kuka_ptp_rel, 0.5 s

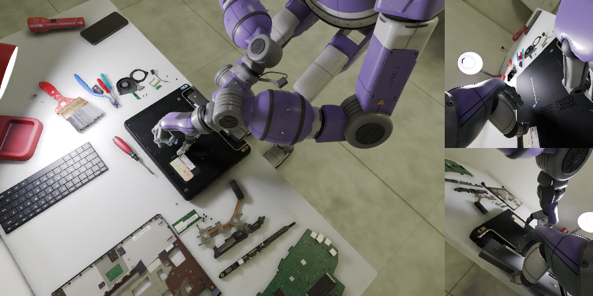R joints 31 19 -70 112 -45 -78 72, 297 15 25, 15 -4 -99, 99 4 15, 39, tips 12 19 124, 24 72 126, 6 73 125, -10 43 56. L joints 45 22 -45 105 16 -47 -28, 466 5 49, 41 10 -91, -35 93 -6, 36, tips 15 -21 124, 24 -72 125, 7 -72 125, -10 -40 66. Torso joints 228. Base. Camera 655 340 788, -35 -30 -89, -76 65 8

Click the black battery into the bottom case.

R: PTP_REL {A1 -1.46, A2 -0.86, A3 0.38, A4 -0.43, A5 -1.89, A6 -0.76, A7 2.57}
R: GRIP(23.6)
R: SET_thumb({thumb_x 1.1, thumb_y 0.2, thumb_z -0.2})
L: PTP_REL {A1 -0.42, A2 -0.27, A3 -0.21, A4 -1.15, A5 -0.45, A6 1.26, A7 -0.13}
L: GRIP(35.6)
